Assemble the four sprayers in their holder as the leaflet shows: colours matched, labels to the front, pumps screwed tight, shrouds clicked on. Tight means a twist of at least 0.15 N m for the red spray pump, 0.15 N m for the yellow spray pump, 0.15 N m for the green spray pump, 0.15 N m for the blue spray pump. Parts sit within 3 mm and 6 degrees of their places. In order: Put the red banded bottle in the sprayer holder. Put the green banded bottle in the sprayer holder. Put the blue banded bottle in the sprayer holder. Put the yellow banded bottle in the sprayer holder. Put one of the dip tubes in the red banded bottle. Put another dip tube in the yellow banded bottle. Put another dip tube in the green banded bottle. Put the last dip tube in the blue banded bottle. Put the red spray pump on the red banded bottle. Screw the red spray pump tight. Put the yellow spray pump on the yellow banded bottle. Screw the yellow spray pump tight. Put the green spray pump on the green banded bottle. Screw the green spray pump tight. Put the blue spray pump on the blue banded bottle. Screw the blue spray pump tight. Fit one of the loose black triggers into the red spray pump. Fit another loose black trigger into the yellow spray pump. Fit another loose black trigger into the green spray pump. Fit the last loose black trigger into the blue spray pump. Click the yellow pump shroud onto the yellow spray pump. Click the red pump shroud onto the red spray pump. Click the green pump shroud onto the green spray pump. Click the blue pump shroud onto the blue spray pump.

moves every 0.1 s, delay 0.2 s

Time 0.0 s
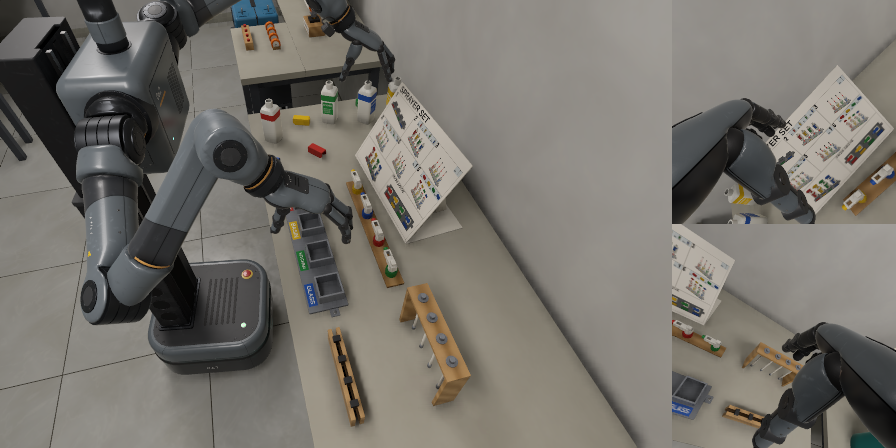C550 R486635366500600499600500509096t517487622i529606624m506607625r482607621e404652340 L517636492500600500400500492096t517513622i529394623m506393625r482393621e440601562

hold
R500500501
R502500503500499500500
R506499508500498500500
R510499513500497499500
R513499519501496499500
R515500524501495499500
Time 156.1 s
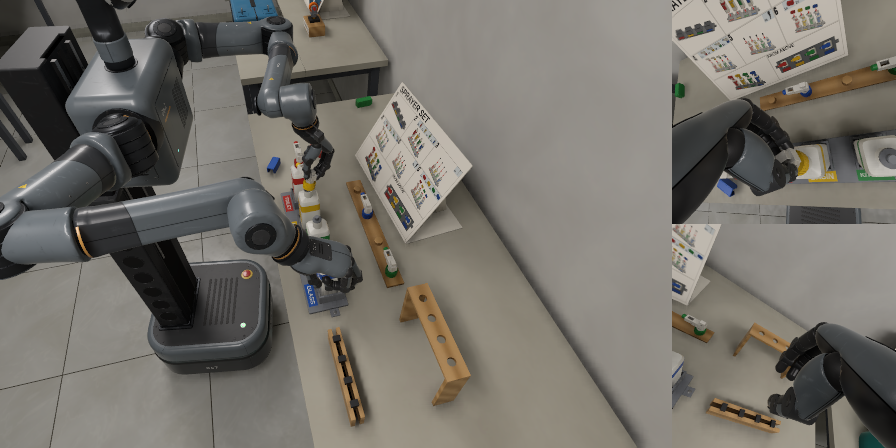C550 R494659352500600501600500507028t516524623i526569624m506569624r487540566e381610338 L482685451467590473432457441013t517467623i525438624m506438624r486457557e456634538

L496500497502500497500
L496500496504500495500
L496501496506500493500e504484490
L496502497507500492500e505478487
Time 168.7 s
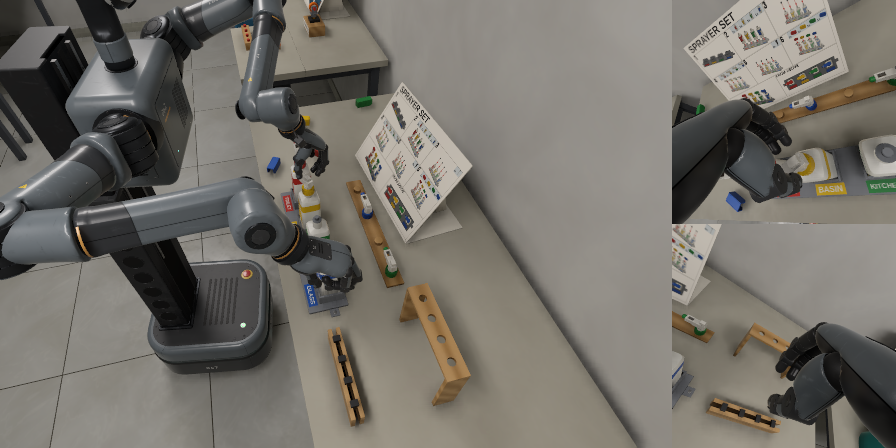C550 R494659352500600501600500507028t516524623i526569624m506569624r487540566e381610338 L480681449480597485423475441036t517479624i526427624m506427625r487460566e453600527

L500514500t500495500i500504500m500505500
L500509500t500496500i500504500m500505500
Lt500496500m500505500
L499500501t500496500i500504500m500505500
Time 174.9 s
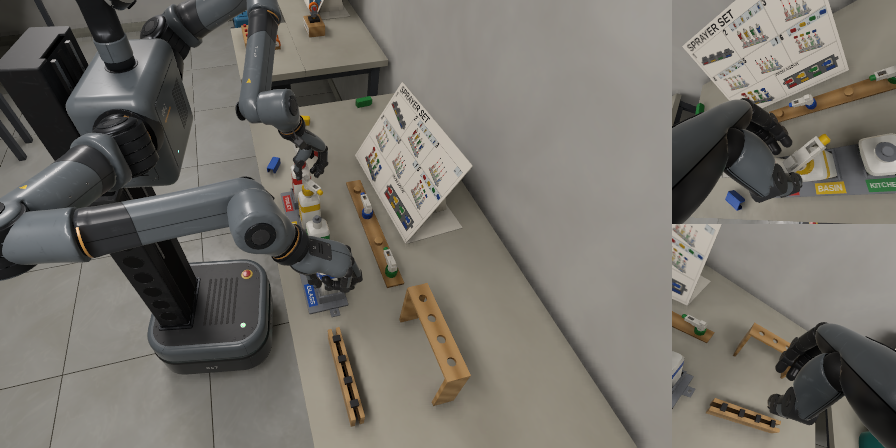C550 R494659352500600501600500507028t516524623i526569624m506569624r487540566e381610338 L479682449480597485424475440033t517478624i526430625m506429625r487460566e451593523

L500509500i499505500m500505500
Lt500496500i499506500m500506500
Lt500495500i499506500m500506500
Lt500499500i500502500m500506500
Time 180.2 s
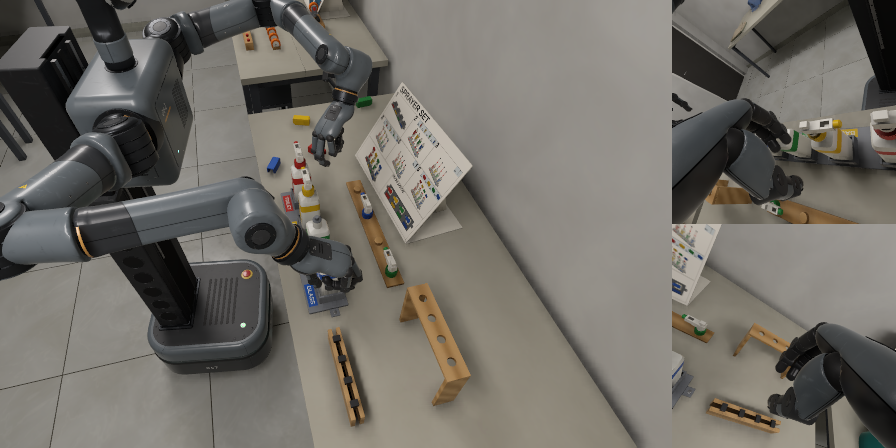C550 R494659352500600501600500507028t516524623i526569624m506569624r487540566e381610338 L496672457512599494558498582043t517483623i526423625m506424625r487459566e452616545

L510525505498484503500
L503524502499494501500
L500514500
L500504499
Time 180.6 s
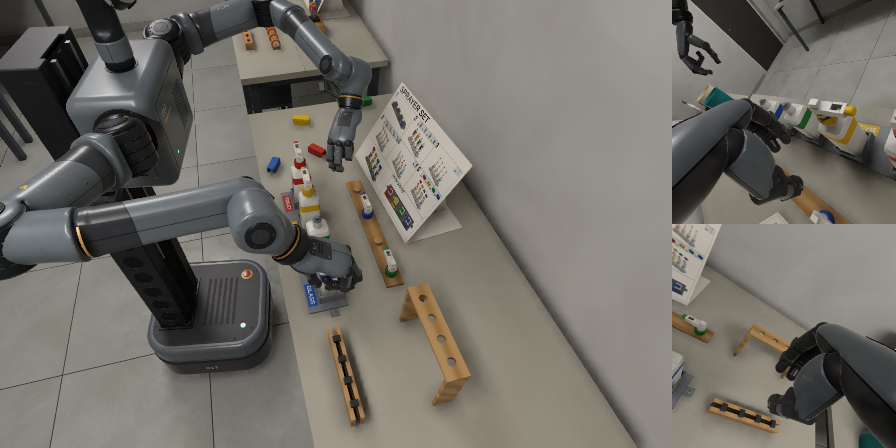C550 R494659352500600501600500507028t516524623i526569624m506569624r487540566e381610338 L501681460508599492529505595043t517483623i526423625m506424625r487459566e450618551

L500500499
hold
B500500499
B500500491
B500500477
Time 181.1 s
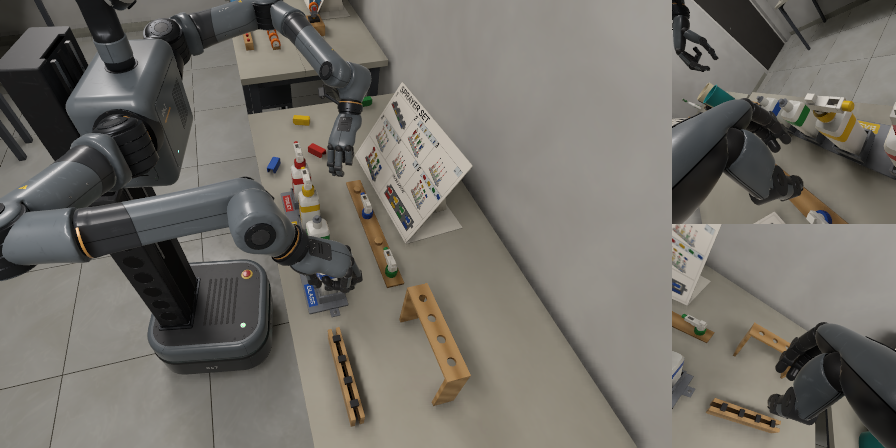C550 R494659352500600501600500507028t516524623i526569624m506569624r487540566e381610338 L501683460508599492529506595043t517483623i526423625m506424625r487459566e450620551

R499500499 B500500460
R498500497 L499499498 B500500446
L499499497 B500500437
B500500432
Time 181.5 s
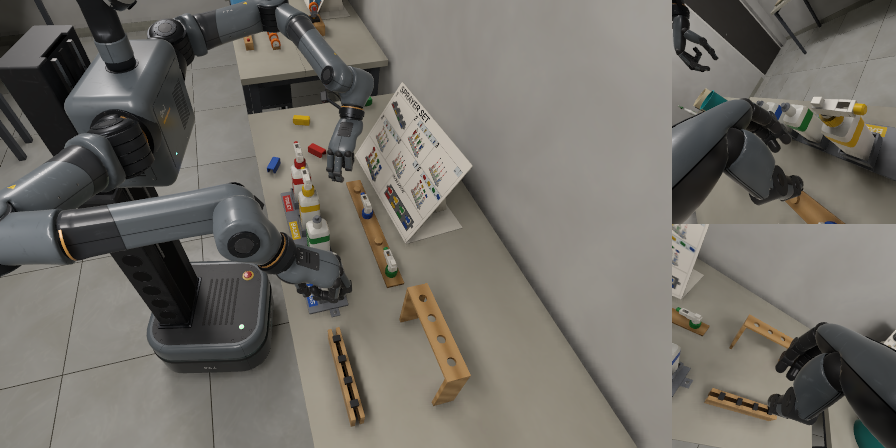C550 R487659344500600500600500501028t516524623i526569624m506569624r487540566e374610337 L501683452508599491535506593043t517483623i526423625m506424625r487459566e455620545

R499500500 B500500432
B500500435
B500500443
B500500455
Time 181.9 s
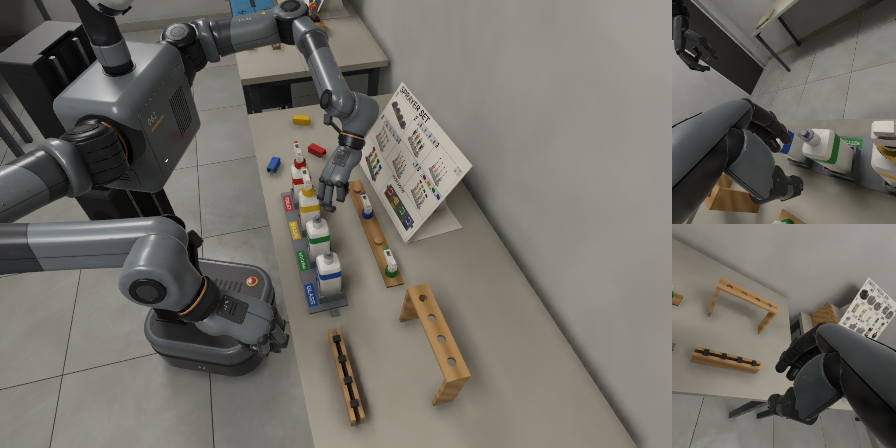C550 R461659322500600501598500480028t516524623i526569624m506569624r487540566e349611339 L497683425506599490553505584043t517483623i526423625m506424625r487459566e471620526

R501499501 L500500501 B500500470
R502499502 B500500486
R503499502 L502500503
hold
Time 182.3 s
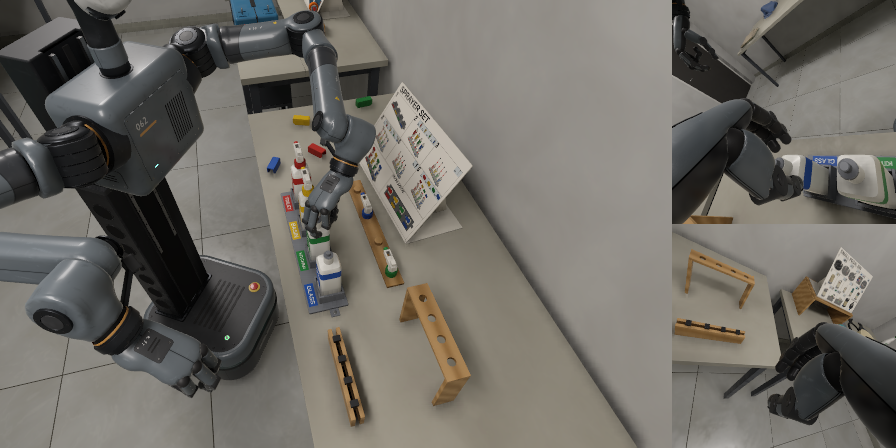C550 R440659310500600501594500466028t516524623i526569624m506569624r487540566e331611343 L490683406504599490565505576043t517483623i526423625m506424625r487459566e480620510

hold
hold
hold
hold
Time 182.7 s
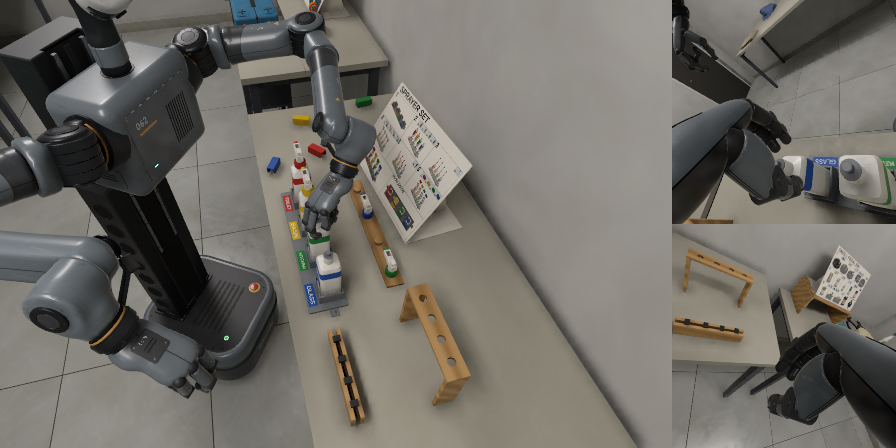C550 R440658310500600501594500466028t516524623i526569624m506569624r487540566e331610343 L491683407504599489565506576043t517483623i526423625m506424625r487459566e480620510

R500500501
hold
hold
L503494500500494501500
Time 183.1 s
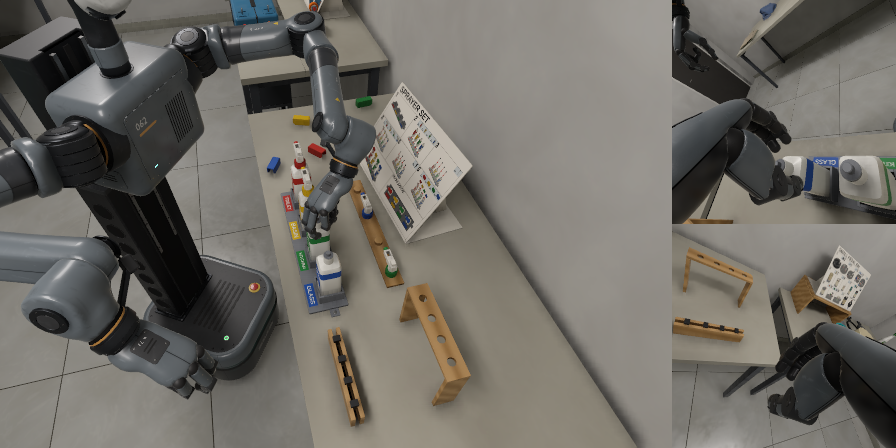C550 R440659310500600501594500466028t516524623i526569624m506569624r487540566e331610343 L490683407504599489565505576043t517483623i526423625m506424625r487459566e480620510

L508490500500488503500
L513492501500481505500
L517496501500474506500
L519499501500471507500e496485509
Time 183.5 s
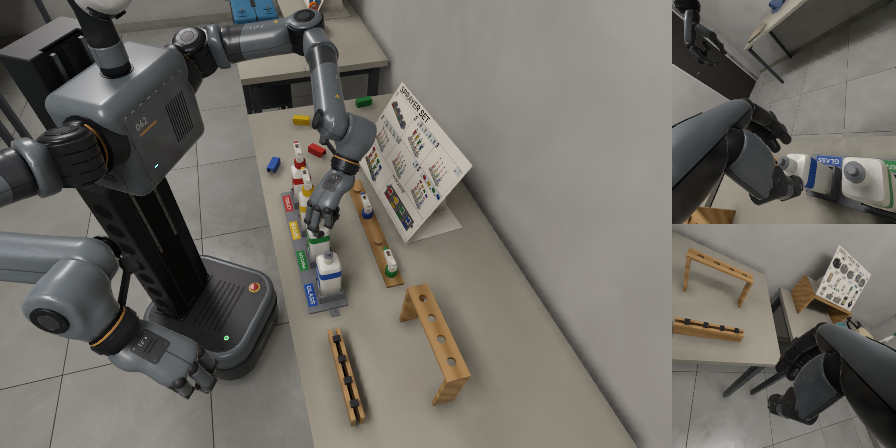C550 R440659310500600501594500466028t516524623i526569624m506569624r487540566e331610343 L492681406503599490558507581043t517483623i526423625m506424625r487459566e479618512

L520501500501470507500
L520502500502469506500
L520501500502469506500
L520501500502470507500e494473490
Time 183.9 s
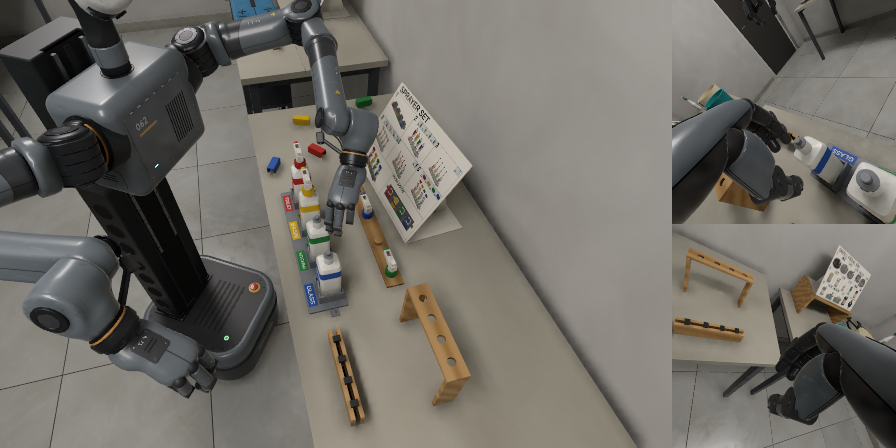C550 R440659310500600501594500466028t516524623i526569624m506569624r487540566e331611343 L500680407497599490518510598043t517483623i526423625m506424625r487459566e478613515

L520502501503470507500
L520501500504469506500
L520501500504469506500
L521501500505469506500e488473469
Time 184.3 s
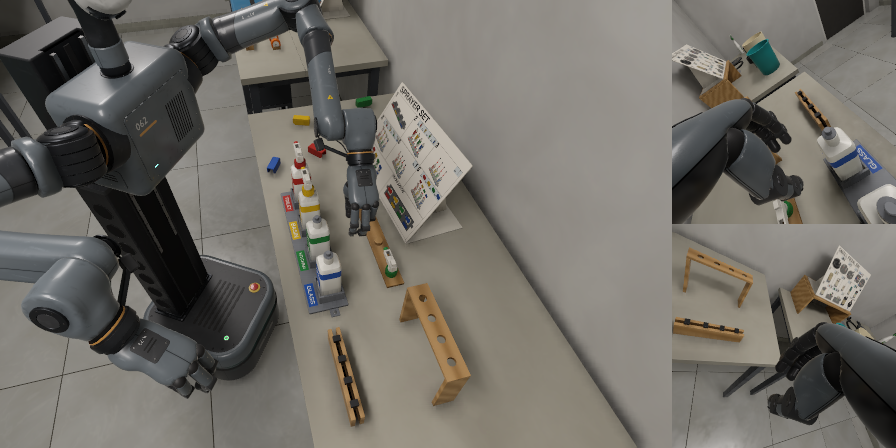C550 R440659310500600501594500466028t516524623i526569624m506569624r487540566e331610343 L509681407490599491471506595043t517483623i526423625m506424625r487459566e475602511

L521502500505470506500e488478468
L521502500506470505500
L521503500507469506500
L521506500507470506500
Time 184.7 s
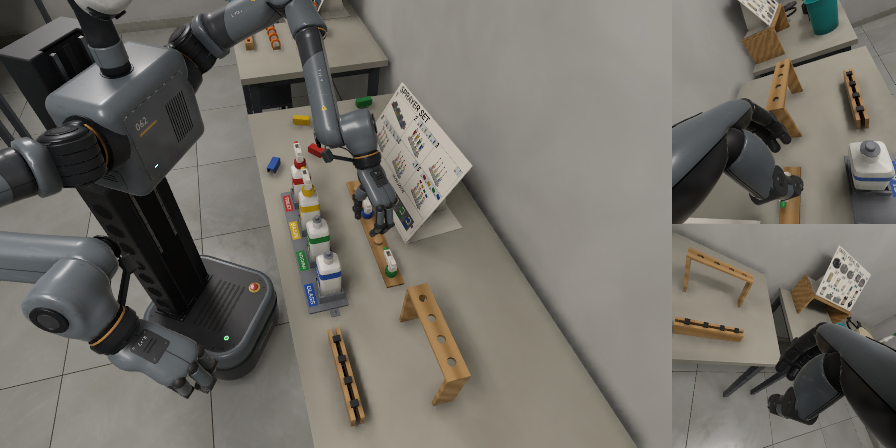C550 R440659310500600501594500466028t516524623i526569624m506569624r487540566e331610343 L517681407483598491431495572043t517483623i526423625m506424625r487459566e471591499

L520510500507470506500
L520515500508470506500
L520521500508471506500e501524465
L519531500509472506500
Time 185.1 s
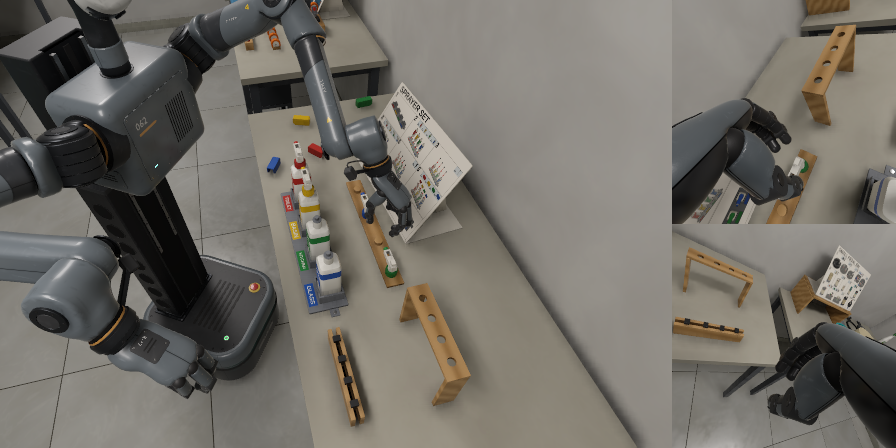C550 R440659310500600501594500466028t516524623i526569624m506569624r487540566e331610343 L527684407477597491407481532043t517483623i526423625m506424625r487459566e470592487

L517541499508474505500
L511548499506481504500
L506549500504489502500
L502540501502495501500
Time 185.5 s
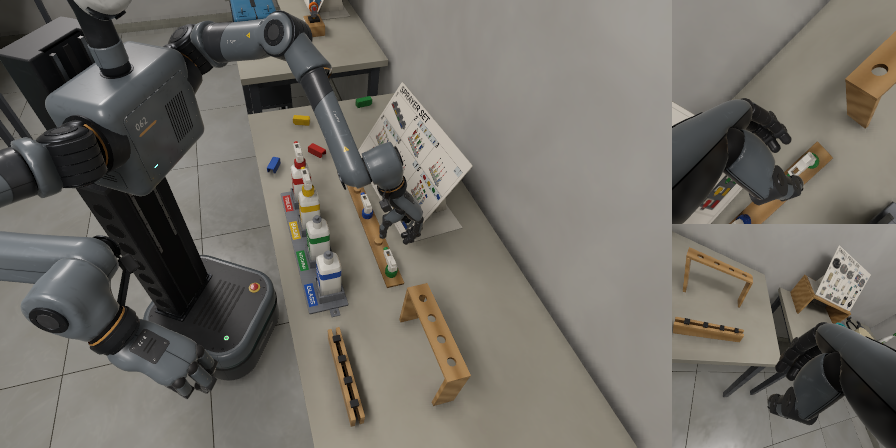C550 R440659310500600501594500466028t516524623i526569624m506569624r487540566e331611343 L535697407471595492405470488043t517483623i526423625m506424625r487459566e471607473

L500529500501498500500
L499516500
hold
hold
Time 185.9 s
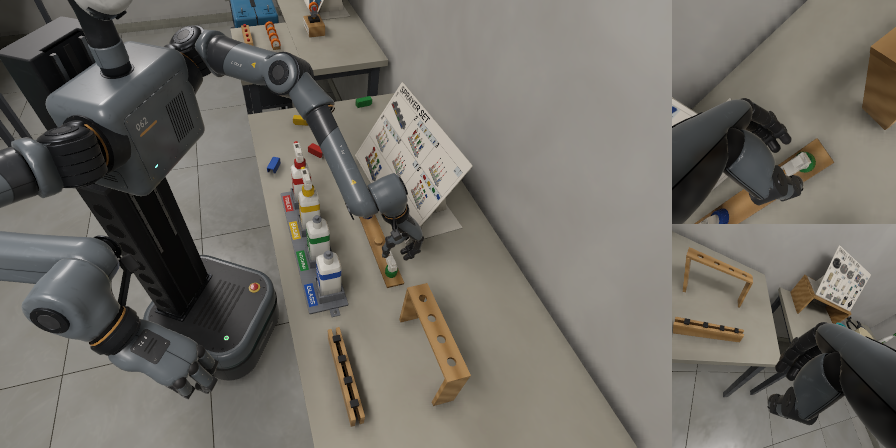C550 R440659310500600501594500466028t516524623i526569624m506569624r487540566e331611343 L537714407469595492408468476043t517483623i526423625m506424625r487459566e471624467

hold
hold
Re500499500 L500505501t500497500i500503500m500503500e502506503
L500510501t500495500i500505500m500505500e502511505
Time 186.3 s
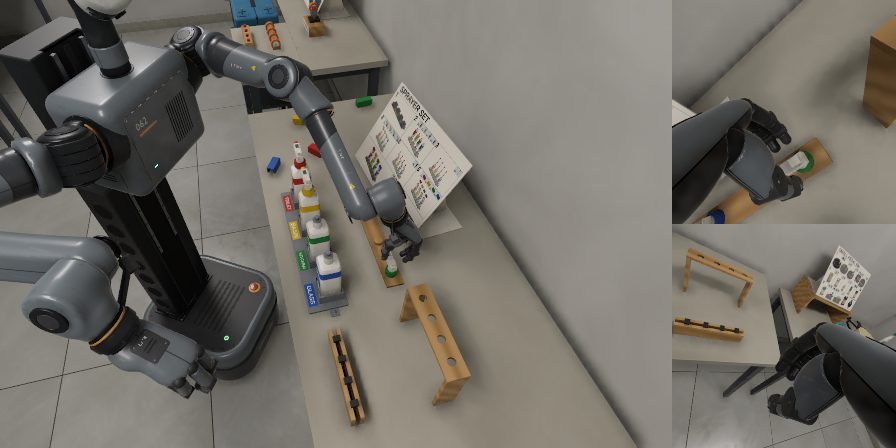C550 R440659310500600501594500466028t516524623i526569624m506569624r487540566e331611343 L537716407470595492408469476043t517483623i526423625m506424625r487459566e471625466

L501516501i500505500m500505500e501518503
L501519500t500496500i500505500m500505500e498520501
L500517500t500497500i500505500m500505500e498518500
L500512500t500497500i499505500m500505500e499515500
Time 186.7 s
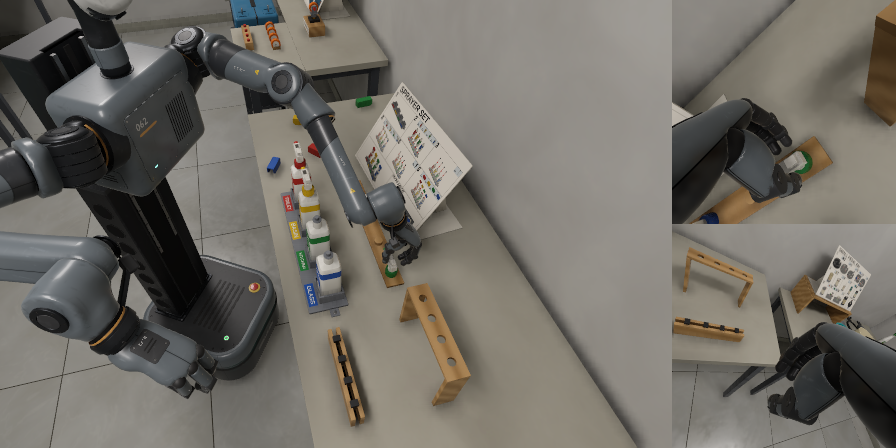C550 R440659310500600501594500466028t516524623i526569624m506569624r487540566e331611343 L537721407470595492408469476034t517479623i526428625m506429625r487459566e471630468

L499506500t500497500i499505500m500505500e500507500
L499502500t500496500i499505500m500505500
Lt500496500i499506500m500505500
Lt500496500i499506500m500505500
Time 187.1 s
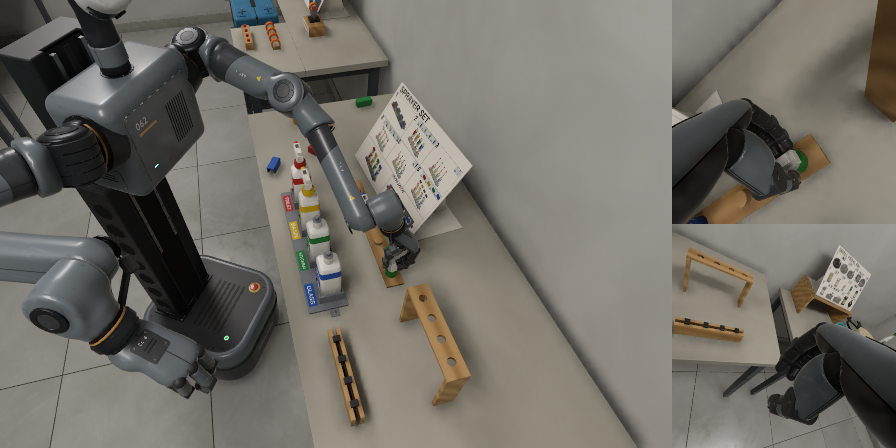C550 R440659310500600501594500466028t516524623i526569624m506569624r487540566e331610343 L537725407470595492408469476024t517475623i525434625m506435625r487459566e471636467

Lt500496500i499506500m500505500
Lt500499500i500502500m500501500
Lt501489497i500506497m500505497r500500499
Lt502478493i499511496m500510495r500500497
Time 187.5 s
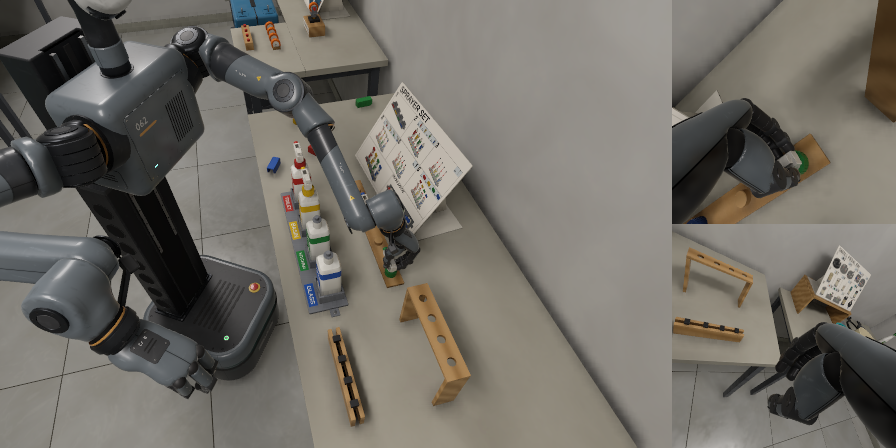C550 R440659310500600501594500466028t516524623i526569624m506569624r487540566e331610343 L537725407470595492408469476017t517473624i525439625m506439625r487459566e471636467

L500499500t503470489i499515494m500513493
L500493500t503472489r500500497
L499484500i499516494m500515494r500500497
L497472501i499517494
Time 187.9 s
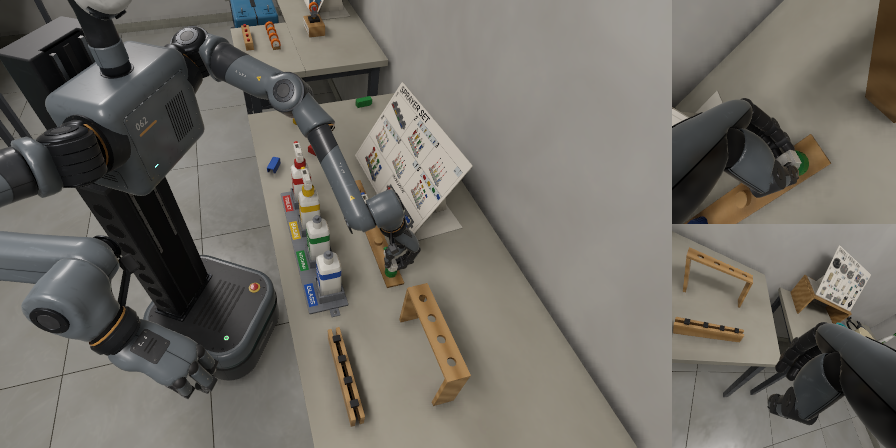C550 R440659310500600501594500466028t516524623i526569624m506569624r487540566e331610343 L537725407470595492408469476014t517470623i525439625m506439624r487459564e471636467

L494464503500498501500m500515493r500500497
L487457506499495501500r500500497e505453517
L478454508498493501500
L470455512499490502500t503475490r500499497
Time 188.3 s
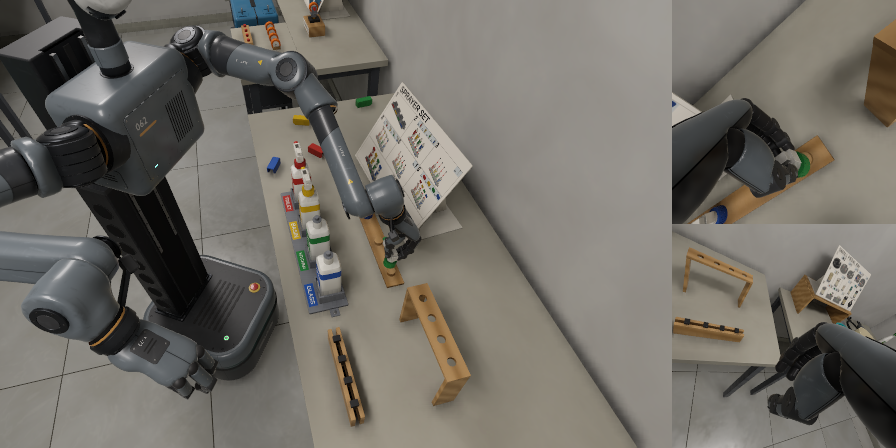C550 R440659310500600501594500466028t516524623i526569624m506569624r487540566e331610343 L535712408470595491409469474013t517468623i525439625m506439625r487459560e473626472

L463460514499488503500
L460465515498487503500e492457524
L457469516498486504500e489460523
L455472517498485505500e488465523
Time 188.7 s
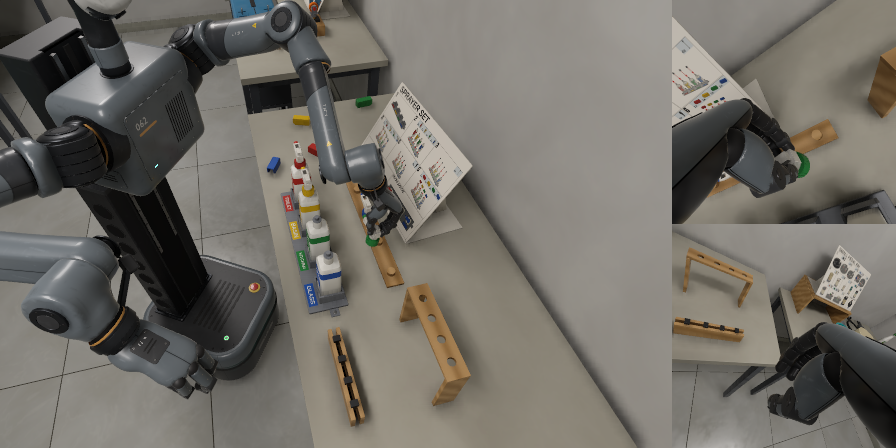C550 R440659310500600501594500466028t516524623i526569624m506569624r487540566e331610343 L521693413470594483414466461013t517469623i525439625m506439625r487458557e473603482

L455473517498485505500
L455475517499486505500
L457480516499487505500
L469495512499490504500
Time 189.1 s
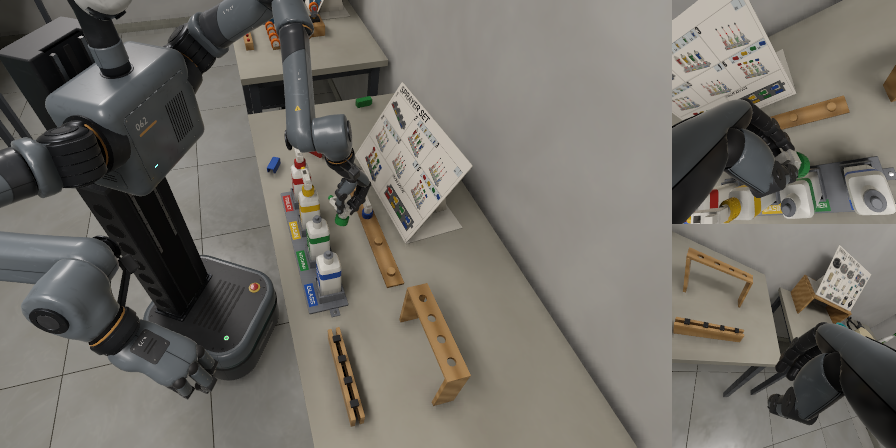C550 R440659310500600501594500466028t516524623i526569624m506569624r487540566e331610343 L501681420470591473427460445013t517469623i525439625m506439625r487458557e468586493

L483508506500494503500e497496502
L493509502
L499504500
hold
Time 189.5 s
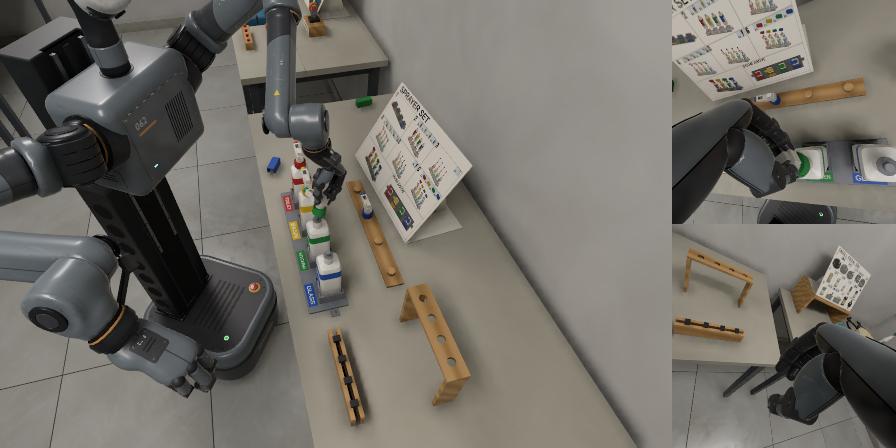C550 R440659310500600501594500466028t516524623i526569624m506569624r487540566e331611343 L489680424470590468436456437013t517469623i525439625m506439625r487458557e464580499

hold
hold
hold
L500500499501502499500
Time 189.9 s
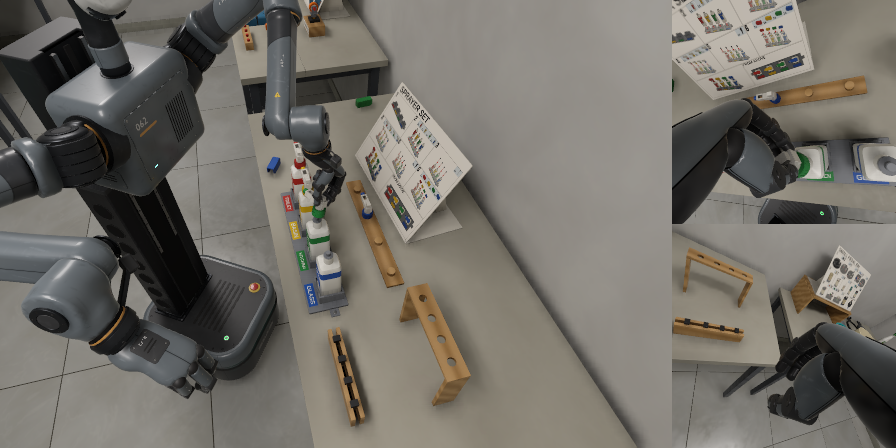C550 R440659310500600501594500466028t516524623i526569624m506569624r487540566e331611343 L489680424469590468437456437013t517469623i525439625m506439625r487458557e464581499

L499500499502504499500
L499500499503505498500
L499501499503505498500
L499505500
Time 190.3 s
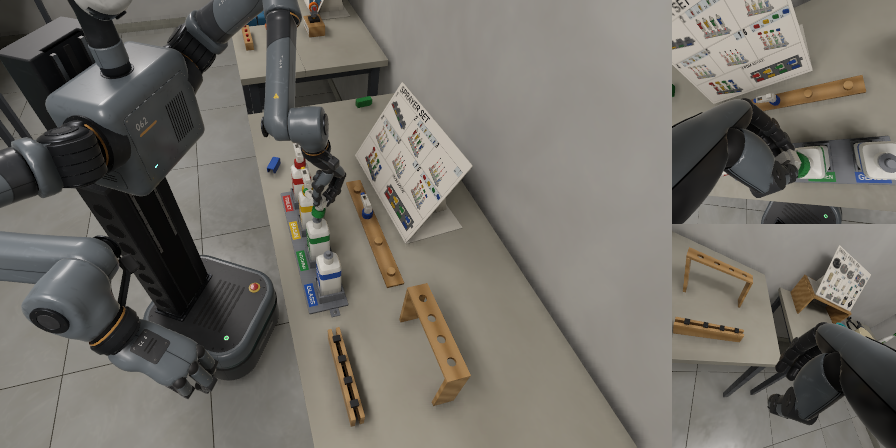C550 R440659310500600501594500466028t516524623i526569624m506569624r487540566e331611343 L489680423469591471434458438013t517469623i525439625m506439625r487458557e464581498

L500509500
L500509500
L500507500
L499505500
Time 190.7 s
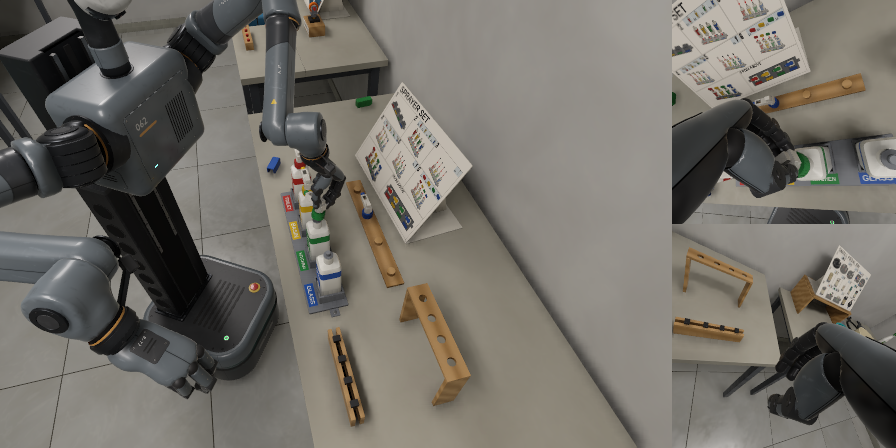C550 R440659310500600501594500466028t516524623i526569624m506569624r487540566e331611343 L489683423469592474431460440013t517469623i525439625m506439625r487458557e464581496

L498502499
L497501498501500499500t504475491i499518493m500516492r500499499
L497500497502500497500
L497500496504500495500
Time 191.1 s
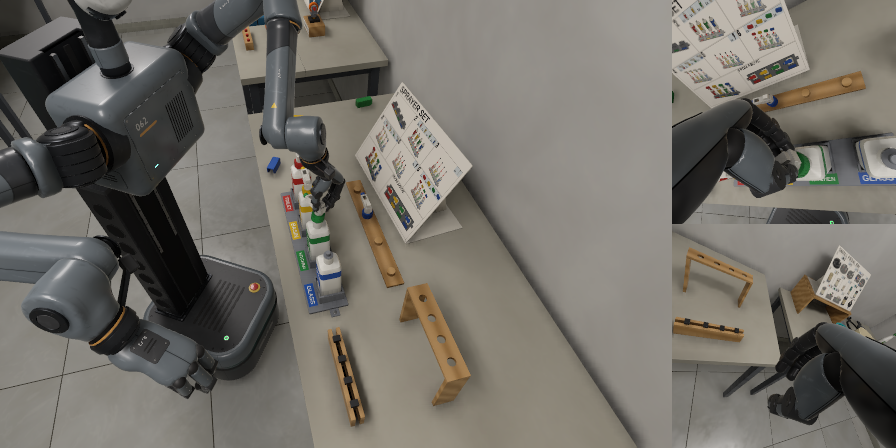C550 R440659310500600501594500466028t516524623i526569624m506569624r487540566e331611343 L488685423470592474431460440013t517469623i525439625m506439625r487458557e465582495

L496501497506500493500
L496502497507500492500
L496502497508500491500
L497502498506500493500
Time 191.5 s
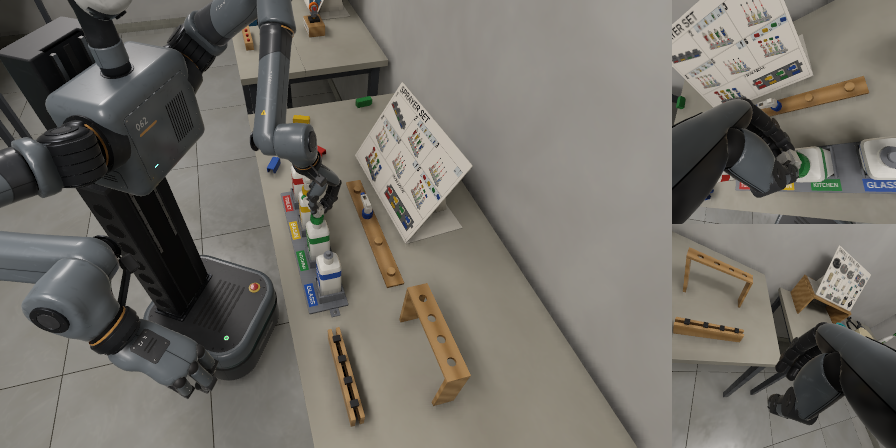C550 R440659310500600501594500466028t516524623i526569624m506569624r487540566e331611343 L487686422478596481428471437013t517469623i525440625m506440625r486457556e463581489

L498502499504500495500e493497485
L499502499
L500502500
L500502501
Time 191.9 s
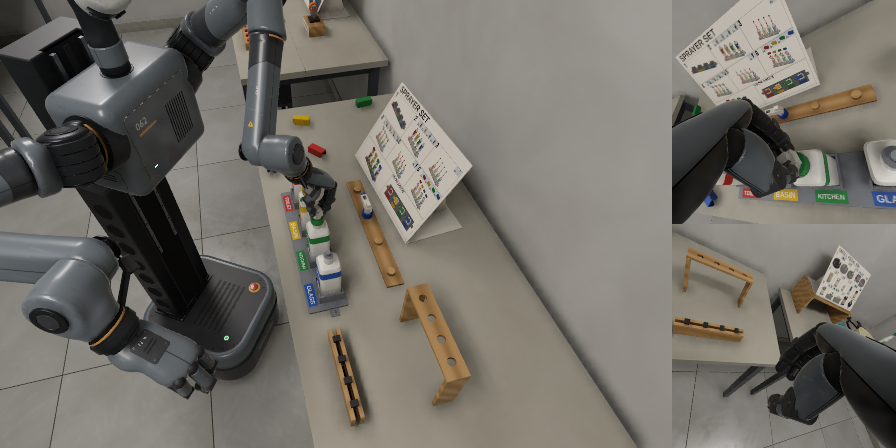C550 R440659310500600501594500466028t516524623i526569624m506569624r487540566e331610343 L486686421487599489426483435013t517469623i525440625m506440625r486457556e460580481

hold
hold
L500501500501510500500
L500501499501521500500
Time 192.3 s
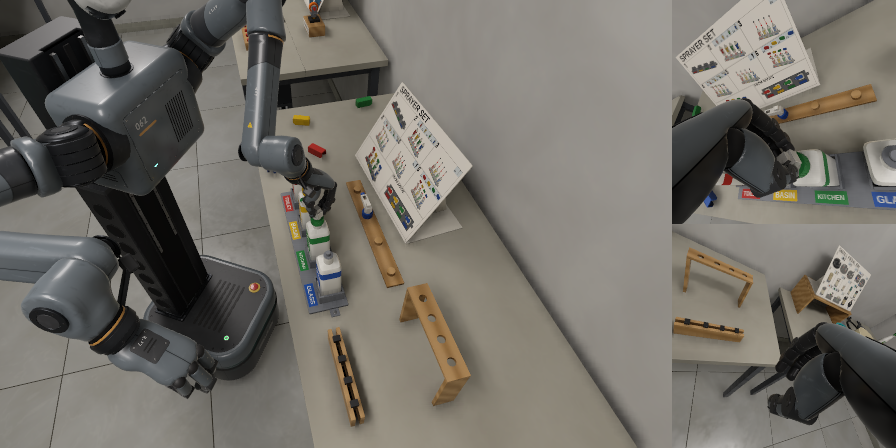C550 R440659310500600501594500466028t516524623i526569624m506569624r487540566e331610343 L486687421487599489426483435013t517469623i525440625m506440625r486457556e460580481

L501501499500533500500
L500501499499543500500e501494522
L499501499499549500500
L499501499500551500500e505498528
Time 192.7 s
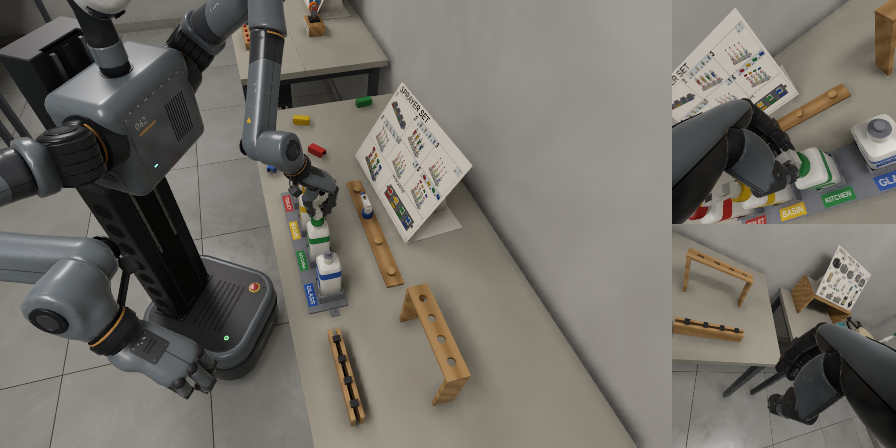C550 R440659310500600501594500466028t516524623i526569624m506569624r487540566e331610343 L487687421484599495407484468013t517469623i525440625m506440625r486457556e460579484

L499501498500551500500e511506534
L498501498499550500500e515515539
L498502500499550500500e515519538
L499502500499548500500e513519532
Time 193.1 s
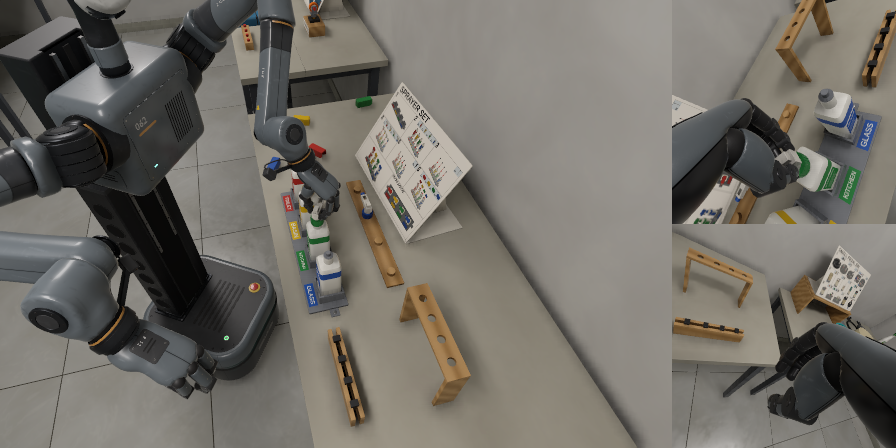C550 R440659310500600501594500466028t516524623i526569624m506569624r487540566e331610343 L486687420486599508410484541013t518469623i525440625m506440625r486457556e463579497

L499502500499542500500t502475491m500515492
L499502500499536500500
L499501500500533500500e501502502
L499501499500532500500e510518511
